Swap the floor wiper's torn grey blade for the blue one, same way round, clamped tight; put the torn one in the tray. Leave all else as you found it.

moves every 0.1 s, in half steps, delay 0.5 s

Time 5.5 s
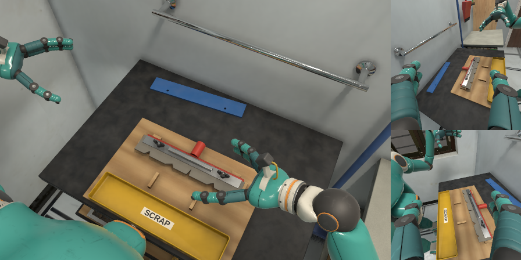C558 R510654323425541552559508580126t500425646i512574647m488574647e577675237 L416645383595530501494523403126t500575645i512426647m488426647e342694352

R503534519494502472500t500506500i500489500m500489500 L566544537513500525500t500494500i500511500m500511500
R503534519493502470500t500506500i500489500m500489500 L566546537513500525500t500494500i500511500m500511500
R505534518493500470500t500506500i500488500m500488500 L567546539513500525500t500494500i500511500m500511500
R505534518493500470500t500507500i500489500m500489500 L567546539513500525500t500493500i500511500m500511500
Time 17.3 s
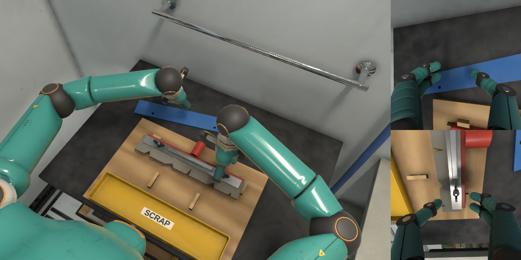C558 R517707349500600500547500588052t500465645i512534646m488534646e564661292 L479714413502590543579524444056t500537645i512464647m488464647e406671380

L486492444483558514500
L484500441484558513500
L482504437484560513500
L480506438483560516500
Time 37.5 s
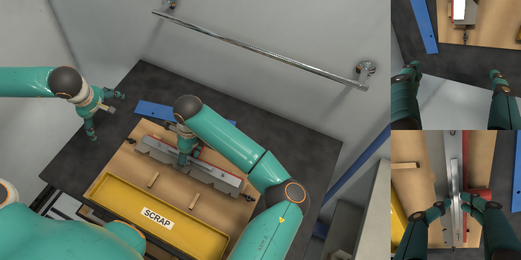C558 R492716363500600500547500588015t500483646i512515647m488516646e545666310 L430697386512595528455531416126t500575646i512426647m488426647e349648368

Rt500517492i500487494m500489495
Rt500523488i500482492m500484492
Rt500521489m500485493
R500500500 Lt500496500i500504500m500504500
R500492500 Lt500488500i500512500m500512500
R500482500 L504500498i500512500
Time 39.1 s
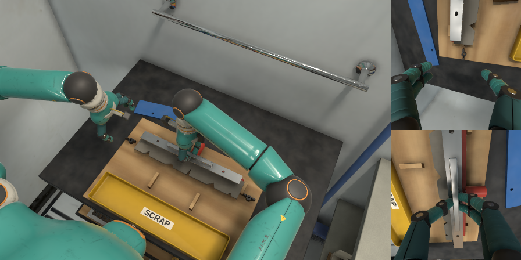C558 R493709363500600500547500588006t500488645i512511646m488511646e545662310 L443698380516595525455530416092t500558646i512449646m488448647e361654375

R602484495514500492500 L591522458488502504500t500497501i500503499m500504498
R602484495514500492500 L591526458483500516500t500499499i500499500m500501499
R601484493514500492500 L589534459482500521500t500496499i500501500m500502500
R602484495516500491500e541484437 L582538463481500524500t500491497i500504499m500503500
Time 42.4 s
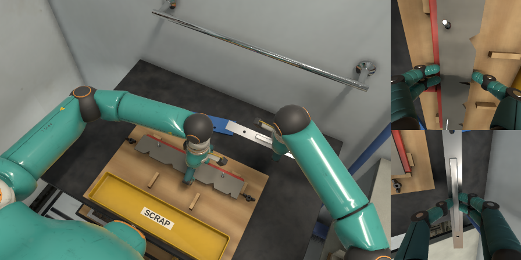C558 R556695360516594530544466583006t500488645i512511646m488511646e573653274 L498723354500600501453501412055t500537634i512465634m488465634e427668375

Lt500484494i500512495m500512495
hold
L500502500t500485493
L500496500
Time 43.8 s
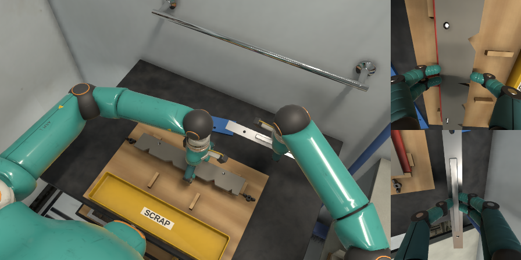C558 R556695360516594530544466583006t500488645i512511646m488511646e573653274 L498718354501600501453502412049t500534634i512467634m488467634e427665375

L457492416e496474502
L453506409e502494499
L453518414
L463518431
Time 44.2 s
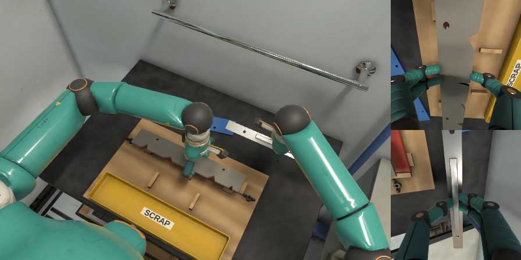C558 R556695360516594530544466583006t500488645i512511646m488511646e573653274 L497710352501600501453502412049t500533635i512467634m488467634e427661375

L475516450
L488508473
L493504488
L498502496498500501500
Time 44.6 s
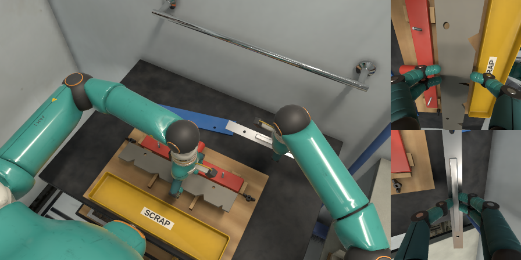C558 R556695360516594530544466583006t500488645i512511646m488511646e573653274 L489707336501600501452501412049t500533635i512467634m488467634e426657376

L499500498
hold
hold
hold
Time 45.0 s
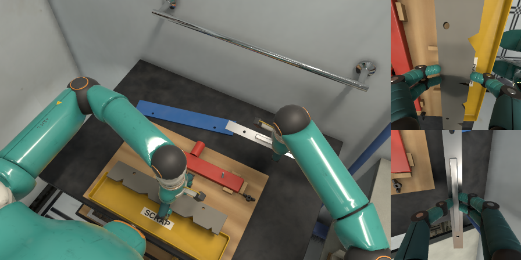C558 R556695360516594530544466583006t500488645i512511646m488511646e573653274 L483710325500600501452501412049t500534635i512467634m488467634e428659375

L491506484499500498500
L483512468498500496500
L477516458497500495500
L477518458497500495500
L483524468
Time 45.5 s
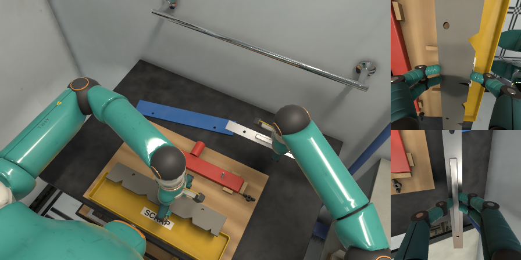C558 R556695360516594530544466583006t500488645i512511646m488511646e573653274 L482710324500600500452500412049t500534635i512467634m488467634e428660375

L491530484
L496530493
L499526498
L500520500
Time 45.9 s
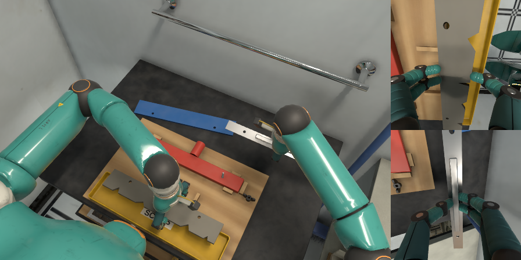C558 R556695360516594530544466583006t500488645i512511646m488511646e573653274 L479713318503600498452500412049t500534635i512467634m488467634e428662375

L500512500
L500506500
hold
hold
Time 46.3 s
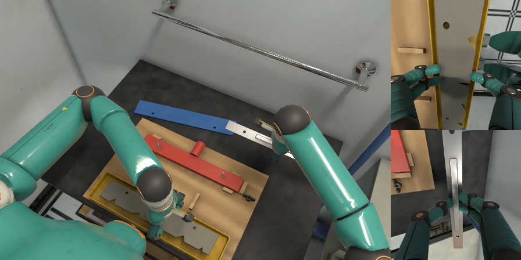C558 R556695360516594530544466583006t500488645i512511646m488511646e573653274 L477718314504600498452500412049t500534635i512467634m488467634e429666374

L500498500t500490497i500509498m500508497
L500496500t500497499i500503499m500503499
L500492500t500501501i500499501m500499501
L500492500t500502503i500498503m500498503
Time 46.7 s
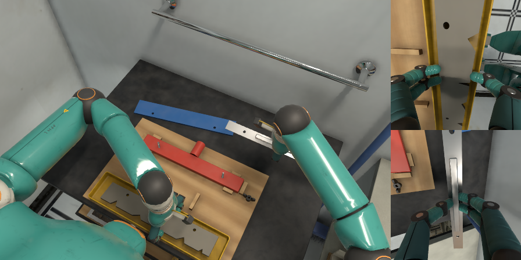C558 R556695360516594530544466583006t500488645i512511646m488511646e573653274 L477721314504600497452499412049t500533635i512467634m488467634e428668374

L500492500t500503504i500497505m500497505
L500492500t500505507i500496507m500496507
L500492500t500505504i500496505m500496504
L500488500m500497502
L500472500
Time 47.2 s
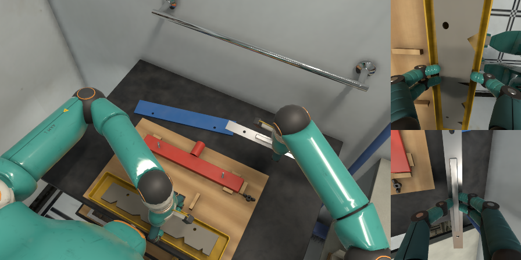C558 R556695360516594530544466583006t500488645i512511646m488511646e573653274 L477720314504600497452500412051t500534635i512466634m488466635e429668374

L500456504501500497500t500501499
L501452522503500494500t500501499
L502454546507498487500
L505460572510494481500
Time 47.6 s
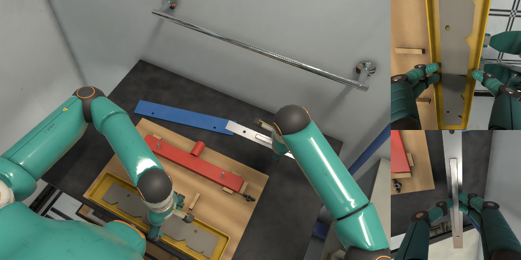C558 R556695360516594530544466583006t500488645i512511646m488511646e573653274 L477719314504600498452500412061t500539642i512461641m488461641e429667374

L506468587513492477500
L507476596514492476500
L508480598515494478500
L508484598513492486500
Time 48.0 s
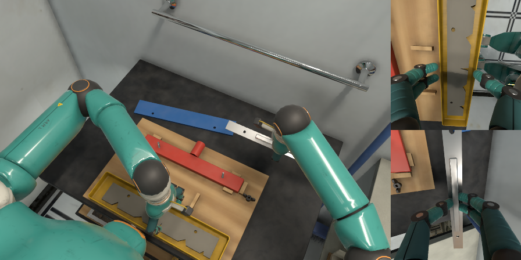C558 R556695360516594530544466583006t500488645i512511646m488511646e573653274 L477710317507600499452503412064t500541641i512460642m488460641e428662375

L509488600510492493500
L509494602507492496500
L509498600506492499500
L509504600507492501500
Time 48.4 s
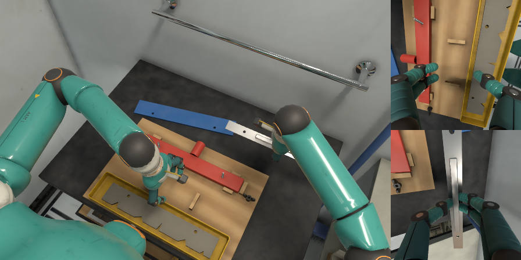C558 R556695360516594530544466583006t500488645i512511646m488511646e573653274 L479703336524597510459519411064t500541641i512460642m488460641e413657380

L510510599505492502500
L512520598500492504500
L511526596494492510500
L509536593486492517500
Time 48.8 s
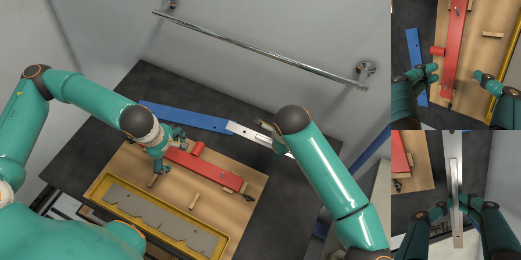C558 R556695360516594530544466583006t500488645i512511646m488511646e573653274 L481701358528594517465527410064t500541641i512460642m488460641e401656382

L510544590482494521500
L511552587480494522500
L511550580481494519500
L507542564484496517500
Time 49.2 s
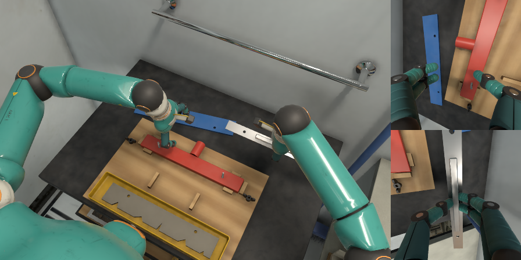C558 R556695360516594530544466583006t500488645i512511646m488511646e573653274 L484704380524595520470527408064t500541641i512460642m488460641e397656382

L506528545489496513500
L502516524495498507500
L501508511
L500502504
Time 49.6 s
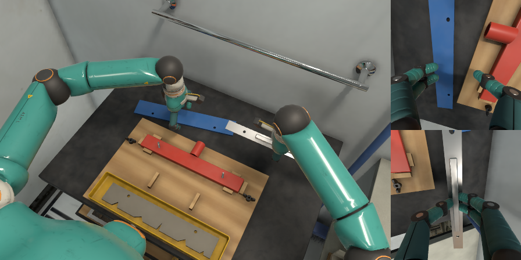C558 R556695360516594530544466583006t500488645i512511646m488511646e573653274 L486714399508599507472509405064t500541641i512460642m488460641e406659381

hold
hold
hold
L503512501t500496494i500505493m500505493
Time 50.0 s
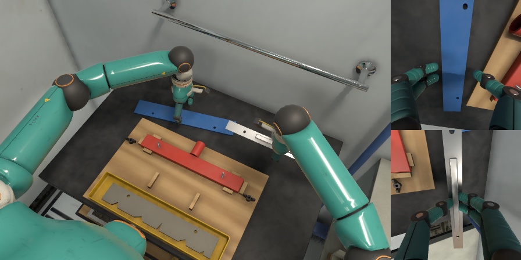C558 R556695360516594530544466583006t500488645i512511646m488511646e573653274 L487720407500600499473499404064t500541641i512460642m488460641e418661379

L505524504t500495493
L505532504i500504493m500504493
Rt500520491i500484494m500483492 L505530504t500498497m500501497
L503526501
L500522500t500499499
L498518501t500500504i500503499m500503499
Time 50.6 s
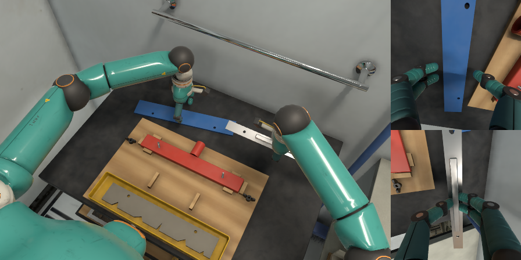C558 R556695360516594530544466583006t500488645i512511646m488511646e573653274 L487721408500600500473500404062t500540640i512461641m488461640e418661378

L500514500t500502503i500501500m500500499
L500508500t500499500i500501500m500501500
Lt500499497i500499500m500499500
hold
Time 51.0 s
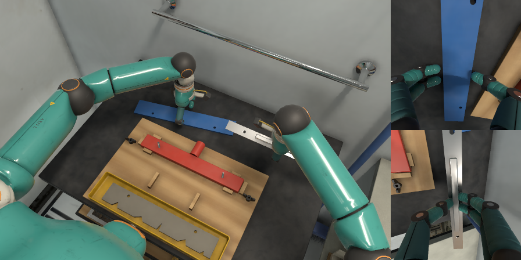C558 R556695360516594530544466583006t500488645i512511647m488511646e573653274 L488727408500600500473500404053t500536633i512466634m488466634e420664377

Lt500500498
Li500504497m500504497
Lt500499500i500505497m500505497
Lt500499501m500505498
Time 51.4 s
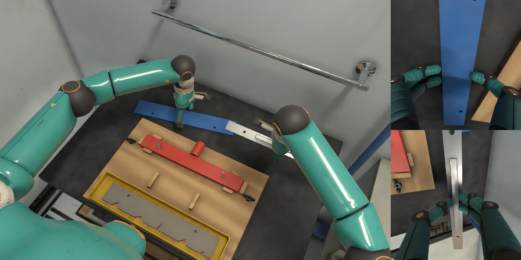C558 R556695360516594530544466583006t500488645i512511647m488511646e573653274 L488729408500600500473500404052t500536634i512467633m488467633e420666377

Li500504500m500505500
Lt500495499i500503499m500502499
Lt500494499m500502499
hold
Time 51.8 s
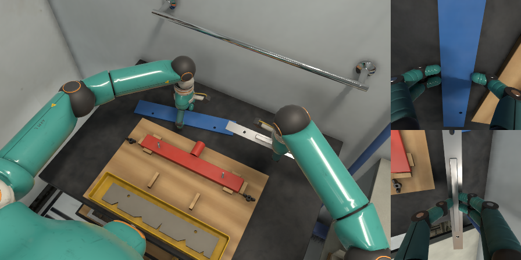C558 R556695360516594530544466583006t500488645i512511647m488511646e573653274 L488730408500600500473500404052t500536631i512467633m488467633e420666377

Lm500503499
hold
L501500502
hold
L501498502
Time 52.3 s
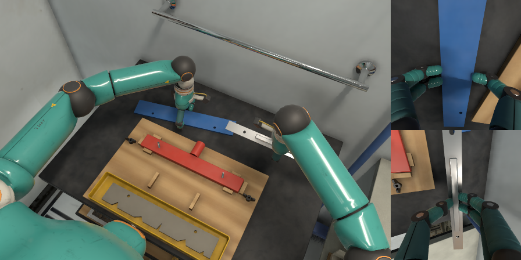C558 R556695360516594530544466583006t500488645i512511647m488511646e573653274 L488730408500600500473500404050t500536631i512469631m488470631e420666377

L500498500
L500498500
L500496500t500493498i500505498m500504498
L500492500m500505498
L500490500t500492497i500506498m500506498
L500492500
Lt500491497i500507498m500507498
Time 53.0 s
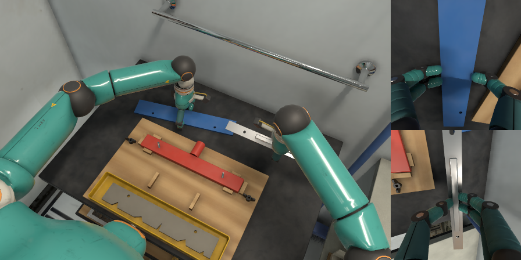C558 R556695360516594530544466583006t500488645i512511647m488511646e573653274 L488730408500600500473500404049t500536632i512469631m488469631e420666377

hold
Lt500489497i500508498
L500498500
L500490500t500488495i500509497m500508497
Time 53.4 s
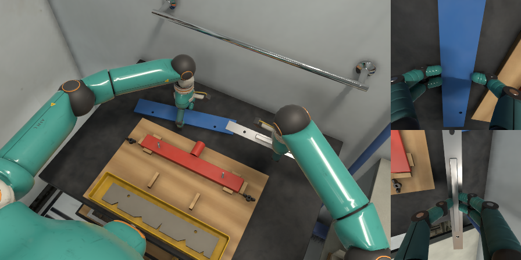C558 R556695360516594530544466583006t500488645i512511647m488511646e573653274 L488728408500600500473500404049t500536632i512469631m488469631e420665377

L500478500
L499468498t500487495i500510497m500510497
L500462496500498500500
L501452486500480500500
L503442476500460500500t500485494i500511496m500511496
L502436462500446500500
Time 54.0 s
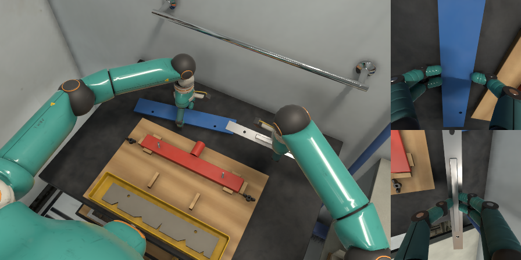C558 R556695360516594530544466583006t500488645i512511647m488511646e573653274 L488727408500600500473500404049t500535632i512469631m488469631e420665378

L502438453500438500500
L503454455500434500500
L501476461498432501500
L502490462498432501500
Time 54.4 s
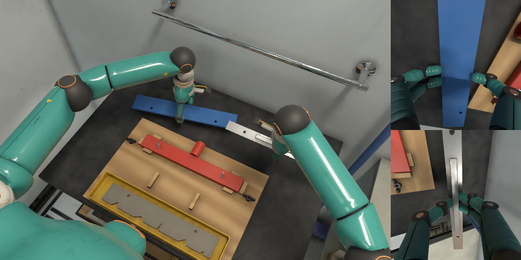C558 R556695360516594530544466583006t500488645i512511647m488511646e573653274 L488719407500600500479500402049t500535632i512469631m488469631e419661378

L502492462500432500500
L502496458500434500500
L501498456500434500500
L501500456500432500500
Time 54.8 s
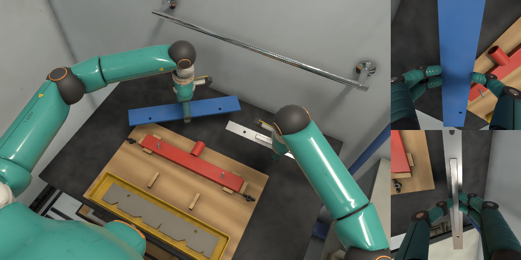C558 R556695360516594530544466583006t500488645i512511647m488511646e573653274 L488707398501600501522500403049t500535632i512469631m488469631e416655379

L501500456500432500500
L503502455498432501500
L504502457498432501500
L503504460500434500500
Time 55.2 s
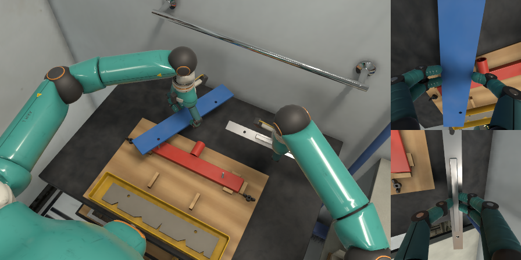C558 R556695360516594530544466583006t500488645i512511647m488511646e573653274 L489705390500600500566500425049t500535632i512469631m488469631e415655380

L501506461500434500500
L501508461500432500500
L501508461500432500500
L502512462501434502500
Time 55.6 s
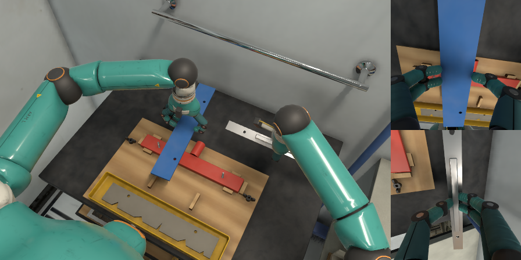C558 R556695360516594530544466583006t500488645i512511647m488511646e573653274 L489705380500600500594500467049t500535632i512469631m488469631e415656380

L503514464500434500500
L502514465500432500500t500484493i500512496m500512496
L502514465500432500500
L502514470500434500500
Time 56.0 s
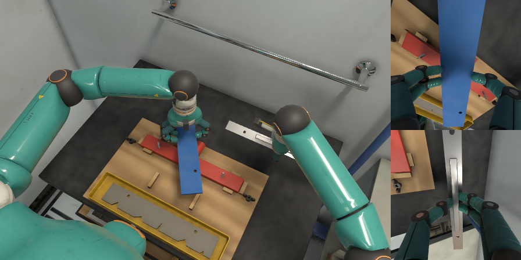C558 R556695360516594530544466583006t500488645i512511647m488511646e573653274 L490707372500600500599500516049t500535632i512469631m488469631e416658379

L502512474500440500500
L501508481500462500500
L501504488
L500502496500498500500
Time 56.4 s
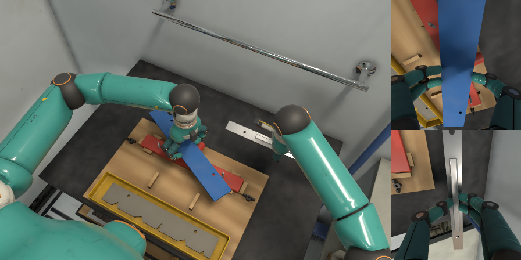C558 R556695360516594530544466583006t500488645i512511647m488511646e573653274 L490709364500600500579500561049t500535632i512469631m488469631e417660379

hold
hold
Ri500483492m500484492
hold
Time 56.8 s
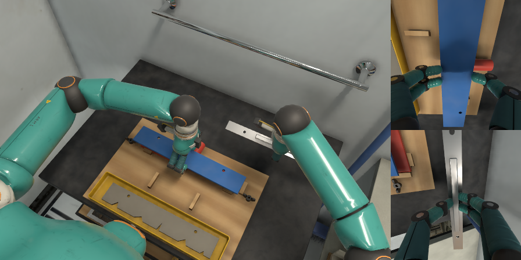C558 R556695360516594530544466583006t500488645i512511647m488511646e573653274 L490712358500600500548500588049t500535632i512469631m488469631e419663378

hold
L498504501501500497500
L498508501503500496500
L499510503
L499508503
L500508500
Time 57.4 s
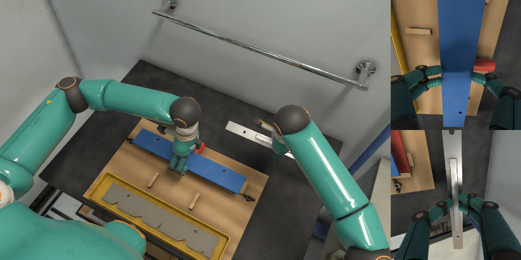C558 R556695360516594530544466583006t500488645i512511647m488511646e573653274 L490712358500600500547500588049t500535632i512469631m488469631e419663378

L498506496
L498506496
L500506500
L501504502
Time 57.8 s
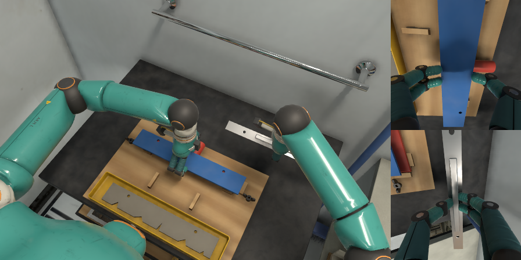C558 R556695360516594530544466583006t500488645i512511647m488511646e573653274 L490714358502600501547498588049t500535632i512469631m488469631e418664378

hold
hold
L500508500
L500516500
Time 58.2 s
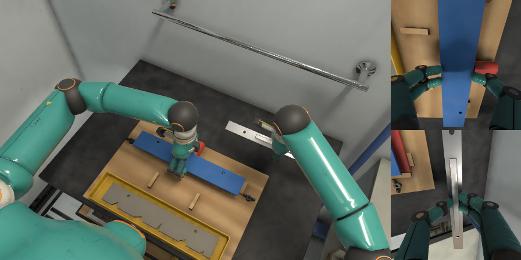C558 R556695360516594530544466583006t500488645i512511647m488511646e573653274 L490716358502600501547498588049t500535632i512469631m488469631e418665378

L500518500
L500516500
L499510498
hold
hold
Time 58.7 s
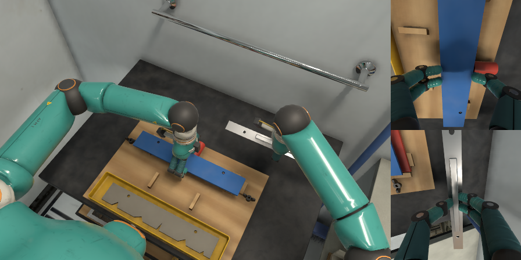C558 R556695360516594530544466583006t500488645i512511647m488511646e573653274 L490716358502600501547498588049t500535632i512469631m488469631e418665378

hold
L500496500t500492497i500506499m500506499
L500494500t500499500i500501500m500501500
L500492500t500502502i500498500m500498500
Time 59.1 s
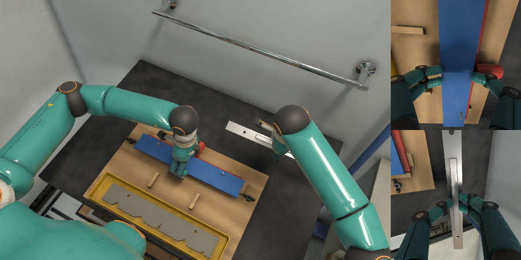C558 R556695360516594530544466583006t500488645i512511647m488511646e573653274 L490720358502600501547499588049t500535632i512469631m488469631e418667378

L500490500t500503504i500497502m500497502
L500490500t500505506i500494505m500494505
L500492500t500508510i500491512m500491512
L500492500t500505508
L500488500i500495508m500495508
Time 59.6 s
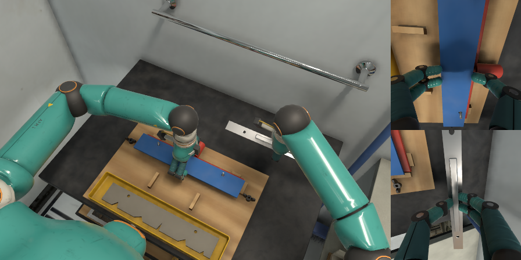C558 R556695360516594530544466583006t500488645i512511647m488511646e573653274 L490719358502600501547498588049t500535632i512469631m488469631e418667378

L500472500t500500501i500498503
L498456501500502500500t500501500
L487450505502516499500t500500499
L474454512504536500500
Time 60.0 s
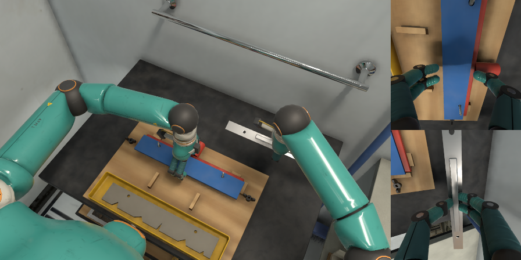C558 R556695360516594530544466583006t500488645i512511647m488511646e573653274 L490717358502600501547498588065t500542641i512461640m488461640e418666378

L459466520507560501500
L448478526510580501500
L440486528510590501500
L439488526510592501500
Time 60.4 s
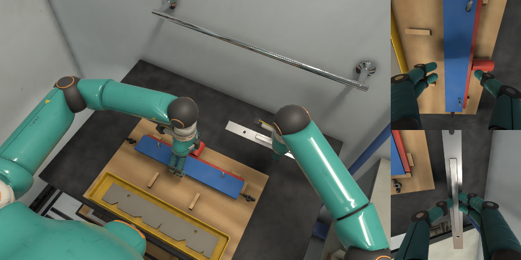C558 R556695360516594530544466583006t500488645i512511647m488511646e573653274 L490710358502600501549498587070t500544644i512457645m488458645e418663378

L438486529512592501500
L438486529512592501500
L440488528512592505500
R496500500 L440492528511590508500
